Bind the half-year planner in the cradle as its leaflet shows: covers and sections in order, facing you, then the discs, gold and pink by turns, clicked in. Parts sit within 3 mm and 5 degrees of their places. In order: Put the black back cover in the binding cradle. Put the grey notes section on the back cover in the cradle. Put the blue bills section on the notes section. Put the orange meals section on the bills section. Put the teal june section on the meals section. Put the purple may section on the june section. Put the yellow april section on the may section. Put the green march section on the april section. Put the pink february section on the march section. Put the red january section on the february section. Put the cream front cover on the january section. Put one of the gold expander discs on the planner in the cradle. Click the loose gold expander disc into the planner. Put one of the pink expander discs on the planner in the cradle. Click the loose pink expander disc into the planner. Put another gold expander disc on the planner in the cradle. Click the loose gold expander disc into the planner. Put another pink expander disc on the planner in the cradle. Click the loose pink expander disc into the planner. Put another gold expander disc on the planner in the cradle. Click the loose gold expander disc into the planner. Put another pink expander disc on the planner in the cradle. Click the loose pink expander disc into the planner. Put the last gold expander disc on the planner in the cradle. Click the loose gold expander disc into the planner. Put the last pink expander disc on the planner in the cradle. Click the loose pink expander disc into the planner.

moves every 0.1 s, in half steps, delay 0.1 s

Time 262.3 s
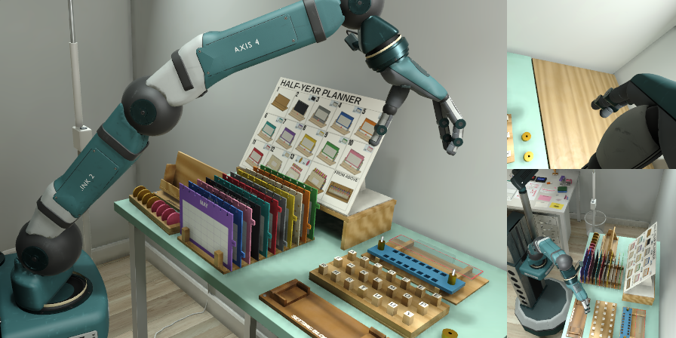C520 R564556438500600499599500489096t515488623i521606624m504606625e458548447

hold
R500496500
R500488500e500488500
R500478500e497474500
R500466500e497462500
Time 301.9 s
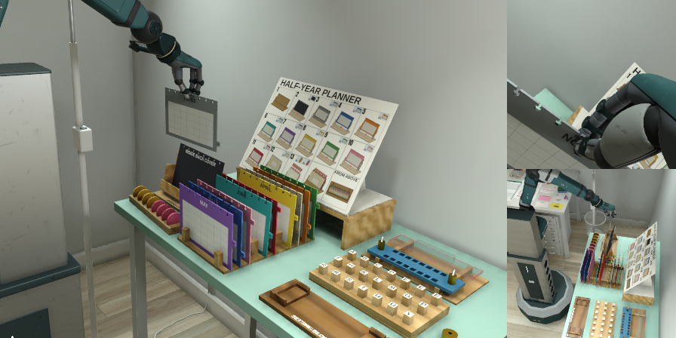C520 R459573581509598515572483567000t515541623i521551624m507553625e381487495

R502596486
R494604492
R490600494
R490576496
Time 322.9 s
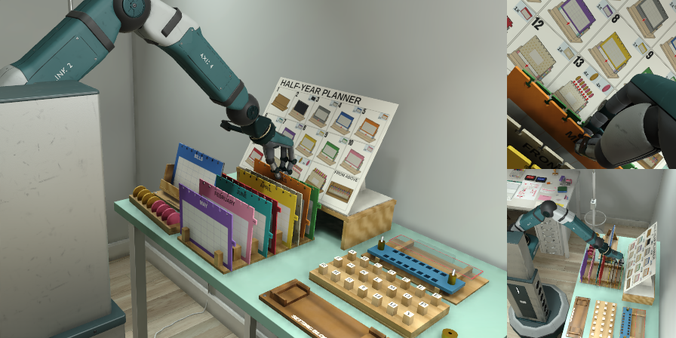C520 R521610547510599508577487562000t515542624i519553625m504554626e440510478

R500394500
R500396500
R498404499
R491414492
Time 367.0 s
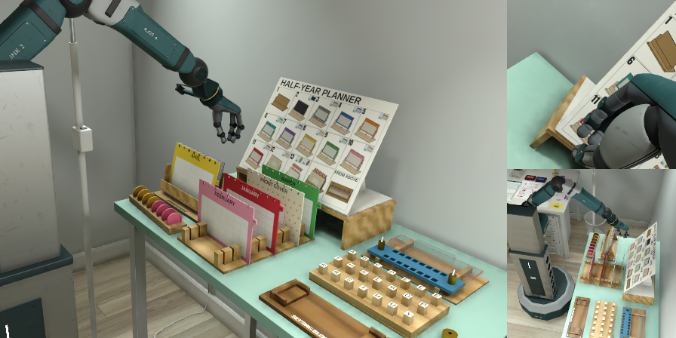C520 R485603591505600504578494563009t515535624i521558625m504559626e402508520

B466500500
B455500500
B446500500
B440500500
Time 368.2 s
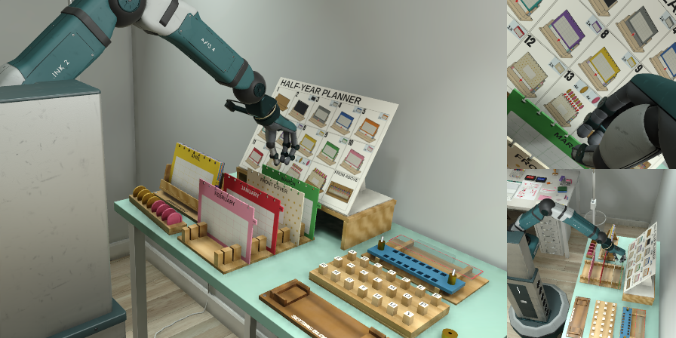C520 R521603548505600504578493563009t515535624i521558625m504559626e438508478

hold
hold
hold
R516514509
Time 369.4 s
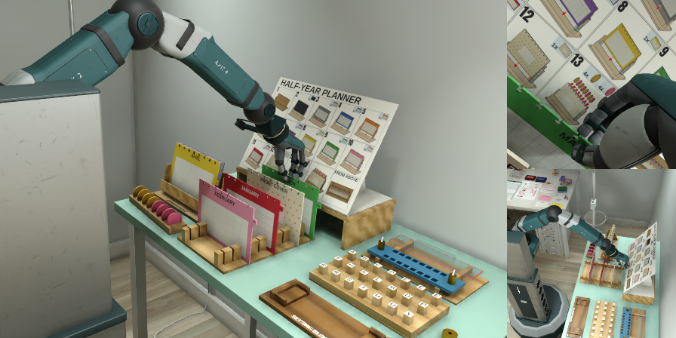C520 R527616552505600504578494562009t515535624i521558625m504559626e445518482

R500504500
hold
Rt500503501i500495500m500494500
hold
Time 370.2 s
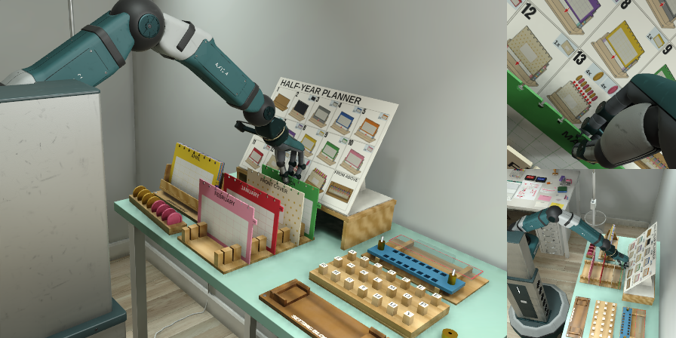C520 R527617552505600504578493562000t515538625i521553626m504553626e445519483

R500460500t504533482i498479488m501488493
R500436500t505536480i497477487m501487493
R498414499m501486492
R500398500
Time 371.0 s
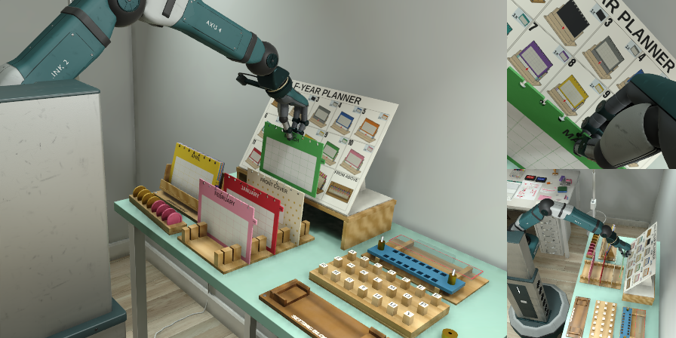C520 R527587552505600504578493562000t516541624i521551625m506552625e438508477

R468436472
R447468454
R433490443
R428498439
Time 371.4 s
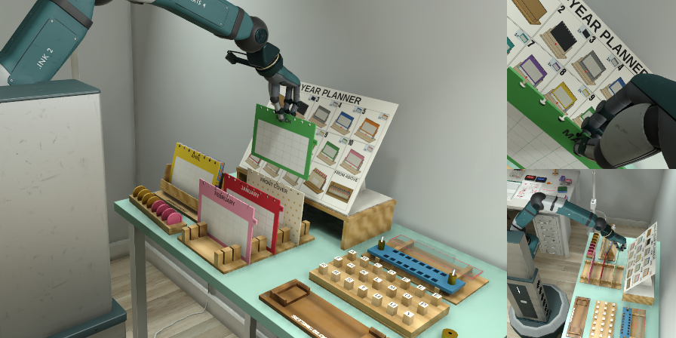C520 R519574544506600504578493562000t516541624i521551625m506552625e430499471

R427500438500502500500
R428500439
R434500445
R447500454
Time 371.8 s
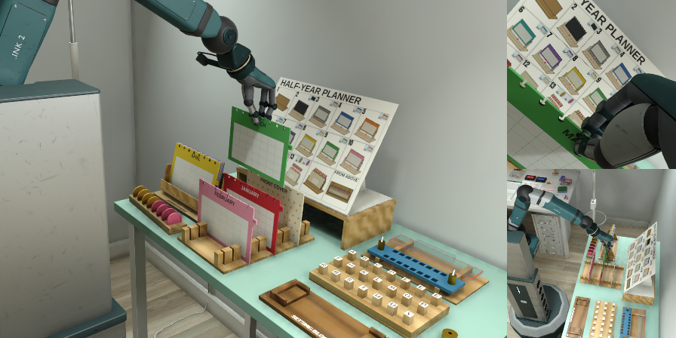C520 R505574533506600505579492561000t516541624i521551625m506552625e417489460

R465500470
R485502487
hold
R500500500499500502500
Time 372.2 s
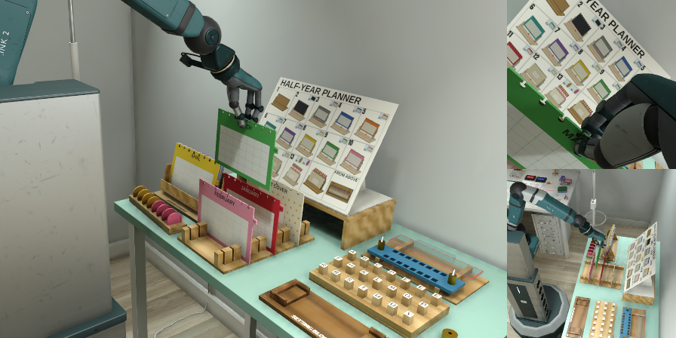C520 R497574526506600505579492561000t516541624i521551625m506552625e410486454

hold
hold
hold
hold
B507500500
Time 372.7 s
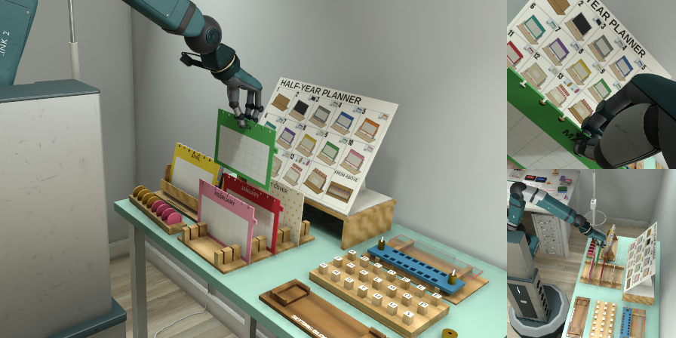C520 R497574526506600504579493561000t516541624i521551625m506552625e410486454

B519500500
B532500499
B544500499
B554500499
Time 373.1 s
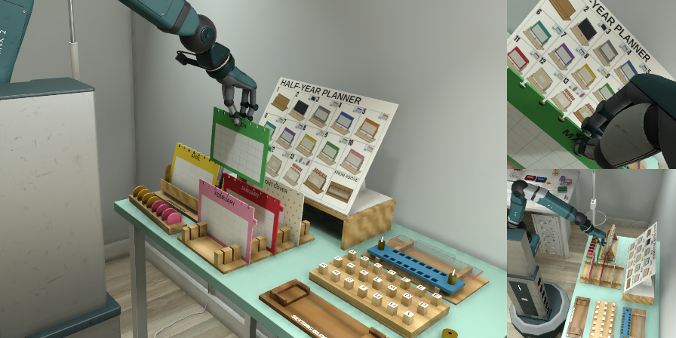C520 R492574532505600504579493561000t516541624i521551625m506552625e405486460

B560500499
B563500499
B563500499
B560500499
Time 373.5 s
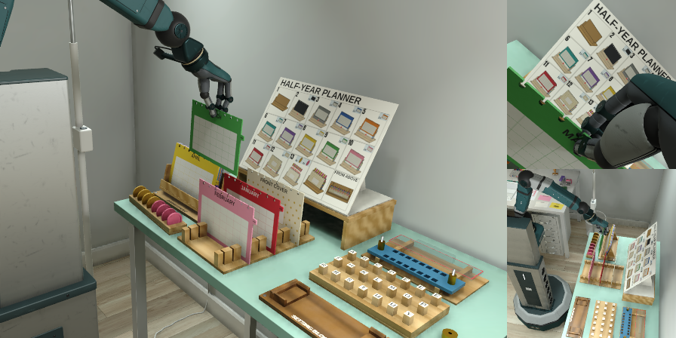C520 R476574551506600504579493561000t516541624i521551625m506552625e389486479

B554500499
B544500499
B533500499
B520500500
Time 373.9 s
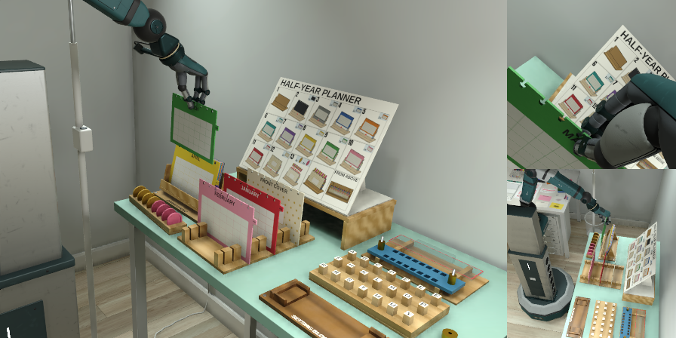C520 R461574568506600504579493561000t516541624i521551625m506552625e374486496

hold
hold
Rt506534481m499485491
hold
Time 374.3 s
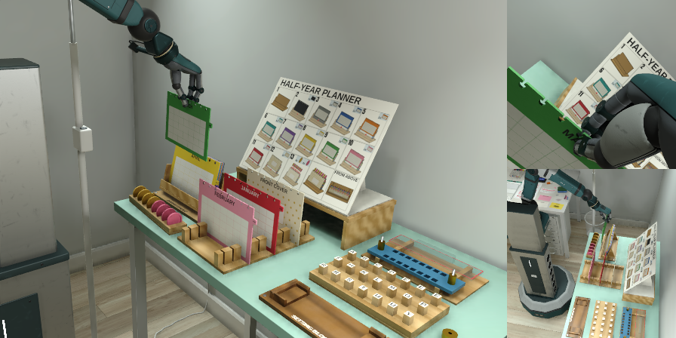C520 R458574572506600504579493561000t516541624i521551625m506552625e371486500

hold
hold
hold
hold
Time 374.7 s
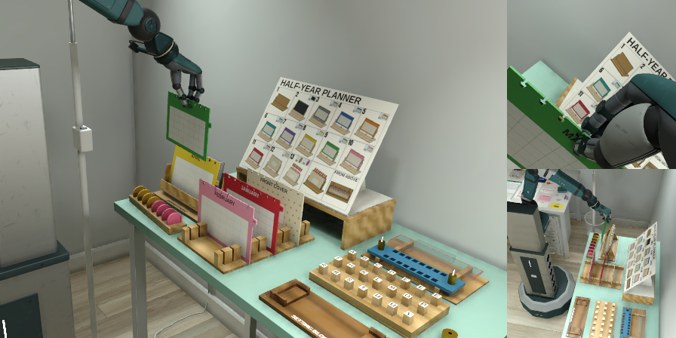C520 R458574572506600504579493561000t516541624i521551625m505552625e371486500

R499524507501498498500
R499550513502496494500
R500574518505496491500
R497588519505496491500
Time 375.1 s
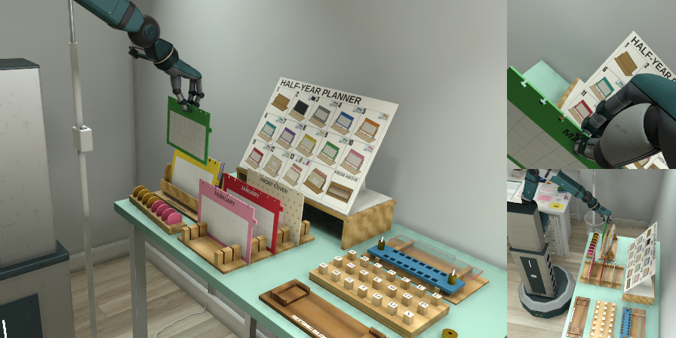C520 R458579573507600505578491562000t516541624i521551625m505552625e373487502

R492596515504496493500
R491594508
R490574502501498498500
R493548499
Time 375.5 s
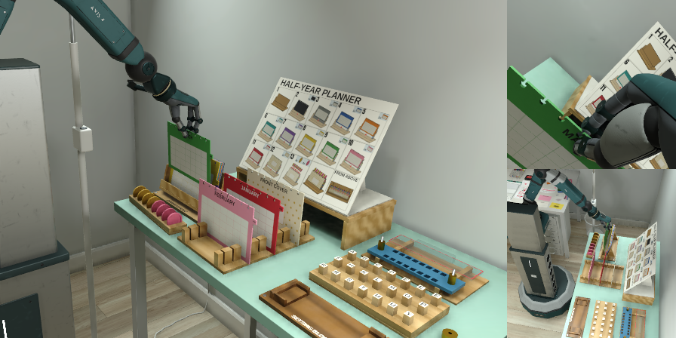C520 R458598576512599508576486564000t516541624i521551625m505552625e381491509

R496522499
R498506499
hold
hold
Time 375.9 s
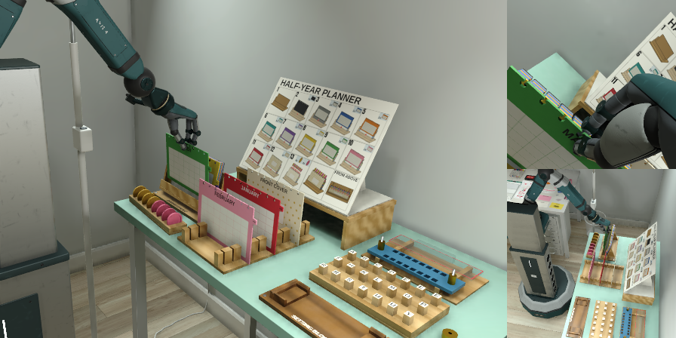C520 R457605576512599508576485564000t516541624i521551625m505552625e384493512

R499512504500498500500
R496524507498496499500
R495526506
R493522502
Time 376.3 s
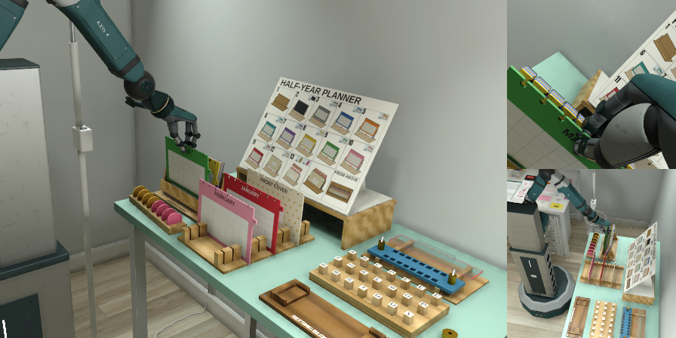C520 R456608577512599508575485565000t516541624i521551625m505552625e385494513

R497518503
R505516507
R509512508
R509508508
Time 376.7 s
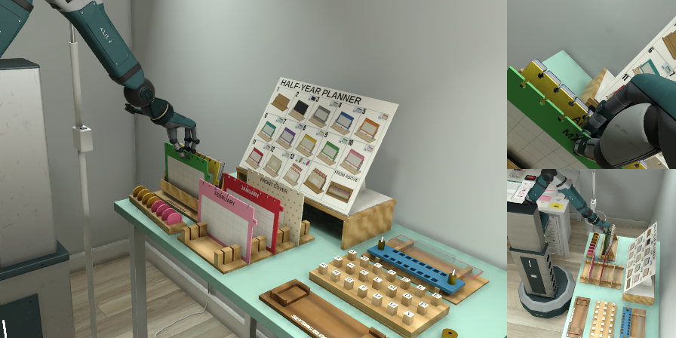C520 R456612577512599508574486565000t516541624i521551625m505552625e387496515

hold
R500502503
hold
hold
Rt503518493i499488495m500493496
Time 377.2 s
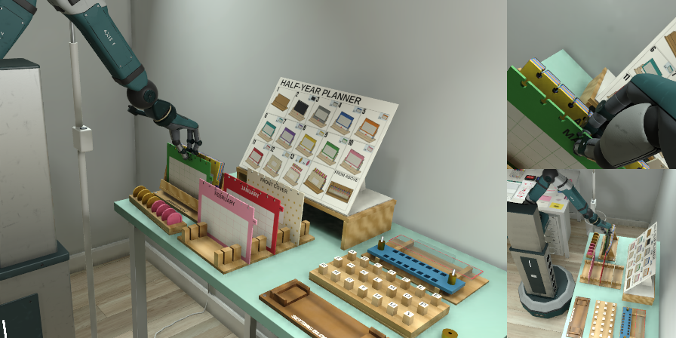C520 R457613578512599508574486565000t516541624i521551625m505552625e389497516

R500500500t501500500i500499500m500499500
Rt500498500i500502500m500502500
R498500499t500496500i499504500m500504500
R498498499t500494500i500508500m500508500
R502494501t499494500i500508500m499507500
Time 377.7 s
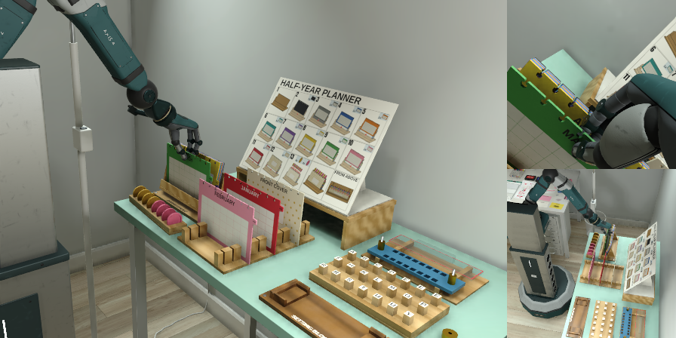C520 R457613578512599508574486565003t516537624i522555625m505555625e388497516

R503488503t499497500i499505500
R505480504
R505468504
R502462501t500501500i500499500
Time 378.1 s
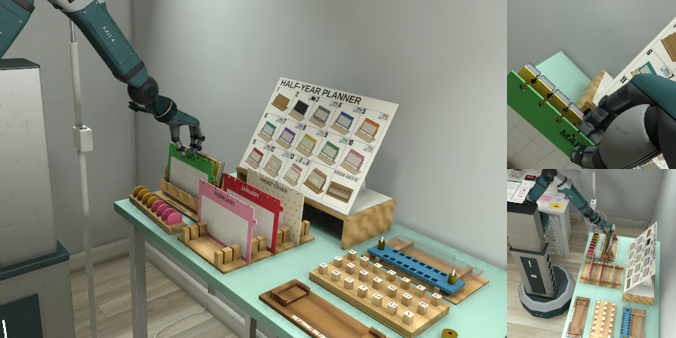C520 R458609579512599508574485565013t515533624i521561625m504561625e387496515

R480462480499502502500t501506499i500496499m500498499
R458468457498502506500t500502500i500498500m500498500
R442482441496504507500t501507498i500496499m500497499
R439500436496504507500t500498500i500501500m500501500
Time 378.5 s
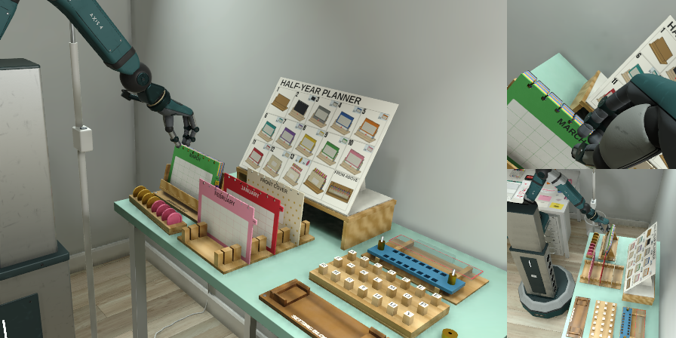C520 R452602573510599507575488565008t515536624i521558625m504559625e381492510

R445506444496504507500t500506498i500496499m500499499
R458506457496504507500t501510497i500493498m500497499
R477504475t501515495i499491497m500495498
Rt501510497
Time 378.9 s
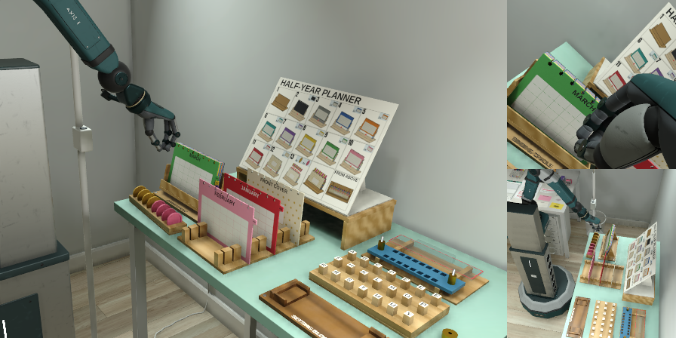C520 R441603562506600505578492563000t516543622i521554624m504557624e373487502

Rt499491503i500505502m500502502
hold
hold
B493500500
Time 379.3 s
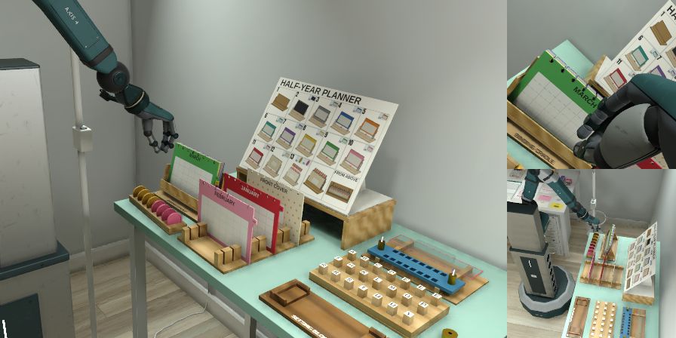C520 R441603562506600504578493563006t515537624i521558625m504558625e372487502

B481500500
B468500500
B456500500
B446500500
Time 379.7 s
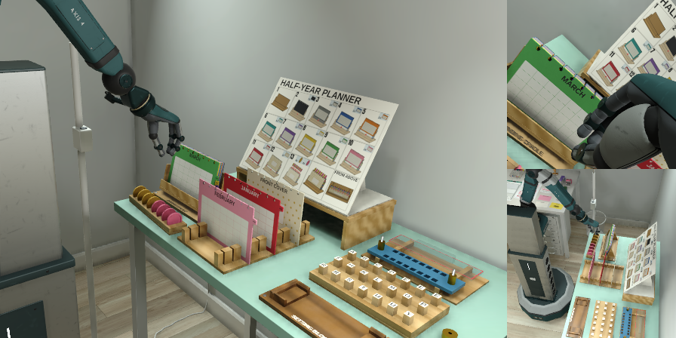C520 R448603554506600504578493562008t515535624i521558626m504558626e377487496

B440500500
B437500500
B438500500
B441500500
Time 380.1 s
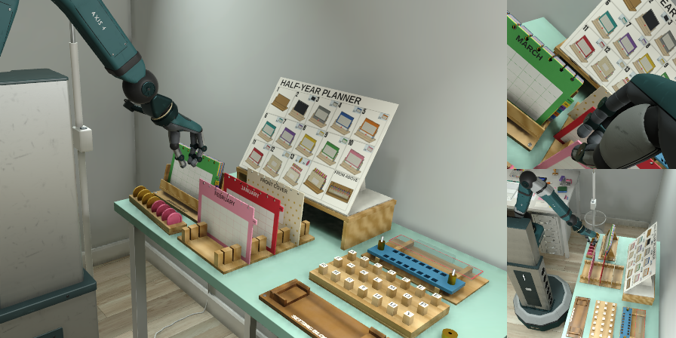C520 R464603535505600504578493562008t515535624i521558626m504558626e393487477

B446500500
B455500500
B467500500
B480500500
